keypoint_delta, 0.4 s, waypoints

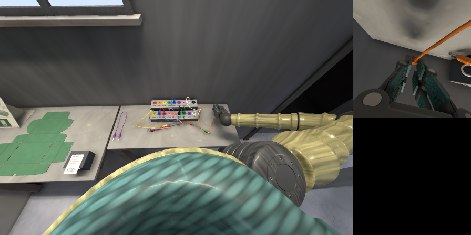R 323 751 637, -1 50 87, -100 -1 0, 13. Base. Head -30 54. Camera 835, 0 81 58, 100 0 0

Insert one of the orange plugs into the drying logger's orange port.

R655406464419534469448535455 B500500500 E501499
